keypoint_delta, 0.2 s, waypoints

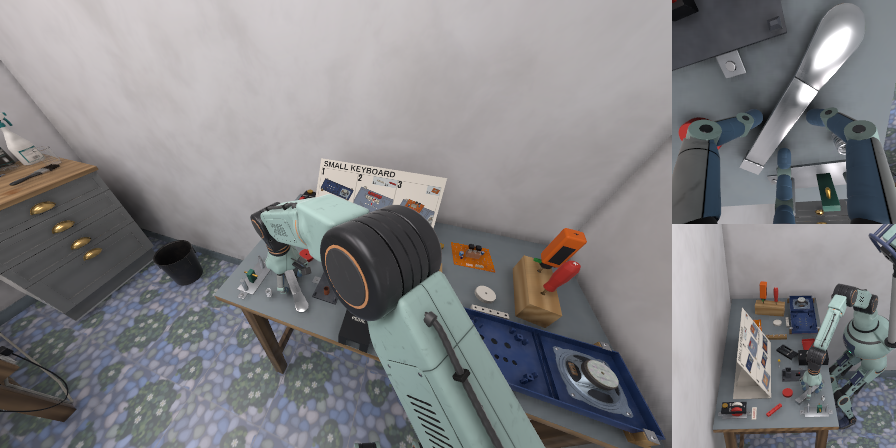R -151 597 420, 1 100 7, -90 3 -43, 57, tips 0 -36 147, 32 19 147, -31 19 147. Base. Camera 617, 0 66 75, 100 0 0

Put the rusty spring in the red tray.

R505479497493500499503499506t500505500i496498500m505497500 B500500500
